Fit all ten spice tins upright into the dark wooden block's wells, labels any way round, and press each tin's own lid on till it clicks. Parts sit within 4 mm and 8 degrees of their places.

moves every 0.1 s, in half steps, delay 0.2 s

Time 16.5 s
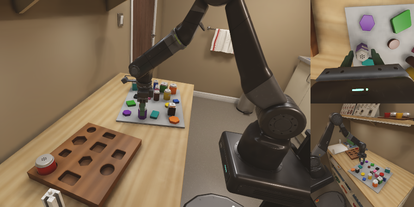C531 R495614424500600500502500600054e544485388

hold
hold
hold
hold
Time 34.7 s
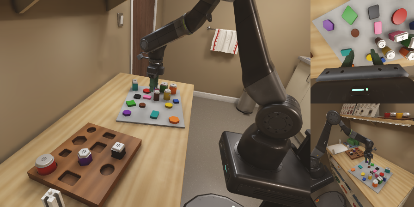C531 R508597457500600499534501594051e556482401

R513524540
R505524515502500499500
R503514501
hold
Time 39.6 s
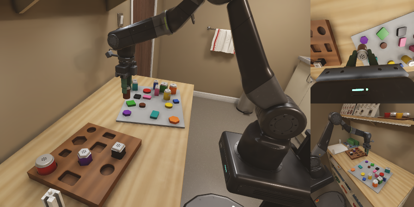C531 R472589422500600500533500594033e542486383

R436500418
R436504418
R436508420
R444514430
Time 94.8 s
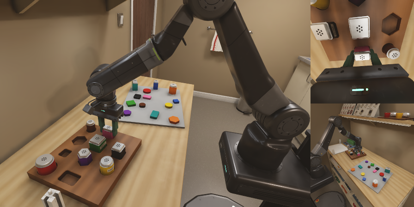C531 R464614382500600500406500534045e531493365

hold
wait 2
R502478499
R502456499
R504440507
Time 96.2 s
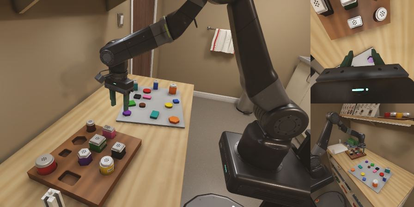C531 R473597405500600500415500553056e542484375

R537498597502526499500
R537498597500526500500
R537498597500526500500
R537498597502526499500
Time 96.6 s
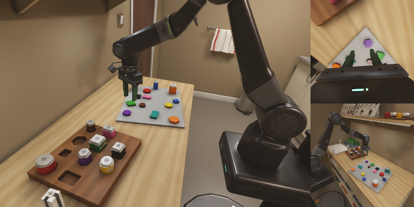C531 R481597427500600500428500569047e545484386

R539498597502526499500
R537498597500526500500
R537498597500524500500
R537498597502524499500
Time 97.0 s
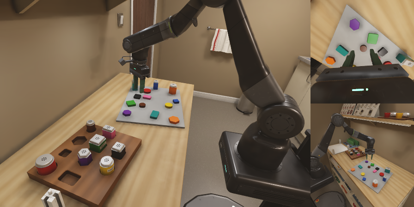C531 R489596449500600500443500582047e547486397

R537496597502526499500
R539498595502526499500
R539498595502526499500
R537498595500526500500
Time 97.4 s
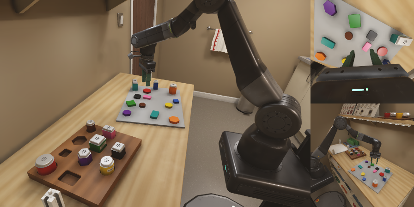C531 R497596471500600500460500592047e549491409

R537500597501526502500
R537502597503526501500
R536506592502526499500
R531514578500522500500
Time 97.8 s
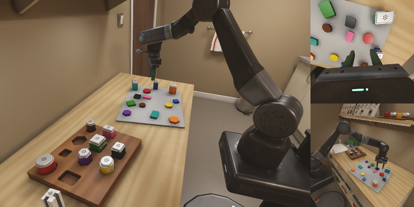C531 R505597493500600500480500598047e551497421

R526520563500516500500
R516522537502510499500
R506522513
R502512499
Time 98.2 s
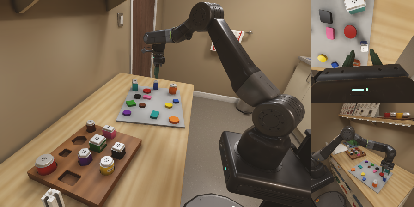C531 R512600510500600499495501600047e552507433

R501504497
hold
hold
hold
hold
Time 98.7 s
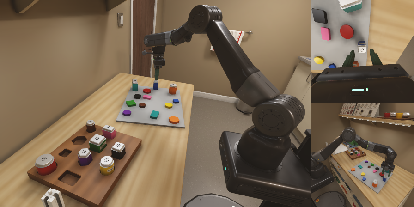C531 R512603511500600500495500600047e552509434

hold
R501496496
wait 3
R503512497
R504528499
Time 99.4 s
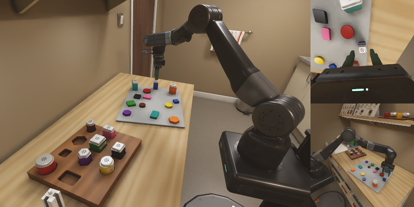C531 R512603511500600500495500600047e552509434

R502538499
R501538497
R501532497
R501522497
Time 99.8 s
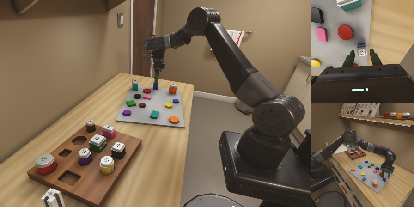C531 R512611511500600500495500600047e550512436

R501510497
hold
hold
R501496497500500500471
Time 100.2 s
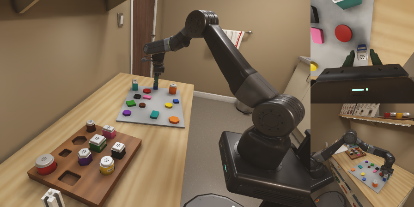C531 R512614511500600500495500600047e550514437

hold
hold
hold
hold
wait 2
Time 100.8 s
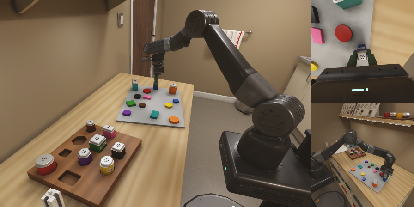C531 R512614511500600500495500600029e550514437

hold
R501478497
R500454494
R490442476500502500500
R478444452500504500500
R465454429500506500500
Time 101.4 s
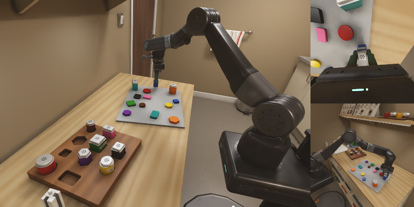C531 R511608510500600500496500600029e551511435

R457468411500506500500
R452480402500506500500
R451488400500508500500
R454490401498508501500
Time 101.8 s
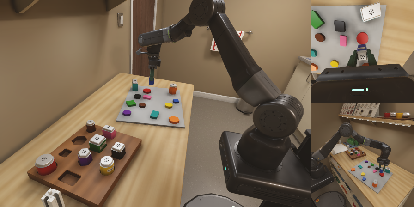C531 R501599491500600500500500600029e549499422

R452490402498508501500
R451490400500508500500
R451492400500506500500
R452492402500506500500
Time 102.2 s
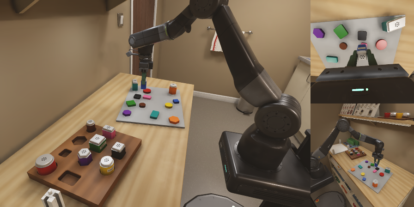C531 R490597469500600500507500600029e545494409

R452492402500508500500
R451490400499508503500
R451490400499506503500
R452492402500506500500
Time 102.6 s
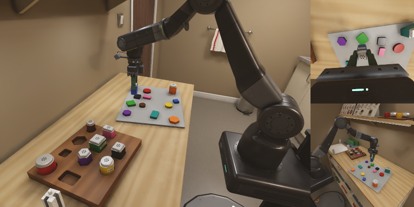C531 R480596450500600500512499599029e543491400

R452492402500506500500
R452492402500508500500
R452490402498508501500
R452492402498506501500
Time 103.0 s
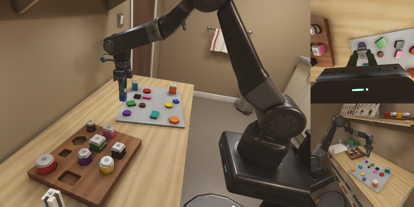C531 R469595428500600501517499599029e539490389

R452492402500506500500
R452492402500508500500
R452492402498508501500
R452492404499506503500
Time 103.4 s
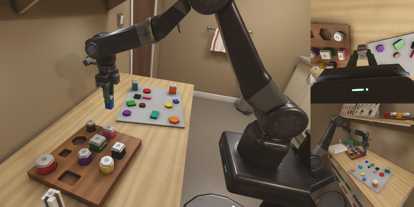C531 R458593407500600500522499597029e535491378

R452492404501506502500
R452492402500508500500
R450494403500508500500
R452496404498506501500
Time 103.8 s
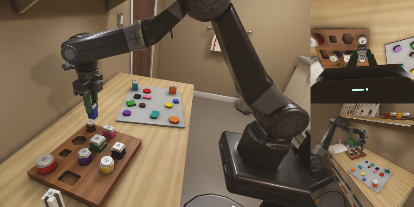C531 R445591382500600501529499596029e529496365

R453500406498506501500
R459508417500506500500
R468516433500506500500
R481522462
